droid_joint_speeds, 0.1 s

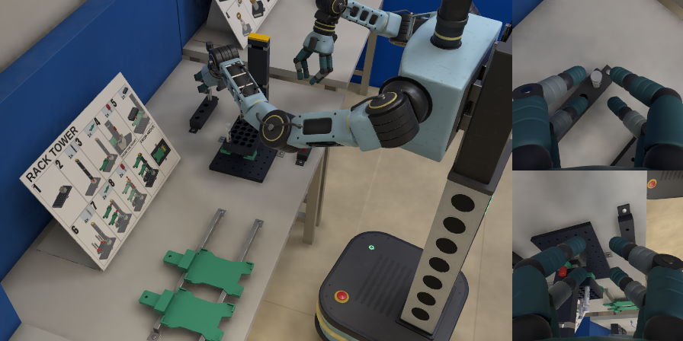R joints 44 36 -39 118 -107 101 66, 422 -88 155, 3 37 -93, -100 8 0, 22, tips 19 -19 131, 19 19 131, -19 20 131, -19 -20 131. L joints 58 8 -45 58 44 -63 85, 693 33 99, 50 -36 -79, -59 -81 0, 22, tips 18 19 131, 19 -19 131, -19 -19 131, -19 19 131. Torso joints 620. Base. Camera -171 1162 1117, 38 -61 -70, -85 -53 0

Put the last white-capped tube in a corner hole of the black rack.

[0.00, 0.00, 0.00, 0.00, 0.00, 0.00, 0.00, 0.80, 0.000, 0.000, 0.000, 0.000, 0.000, 0.000, 0.000, 0.000, 0.000, 0.000, 0.000, 0.000, -0.03, -0.03, -0.01, -0.12, 0.00, 0.10, -0.06, 0.80, 0.000, 0.000, 0.000, 0.000, 0.000, 0.000, 0.000, 0.000, 0.000, 0.000, 0.000, 0.000, 0.000, 0.000, 0.000, 0.00]
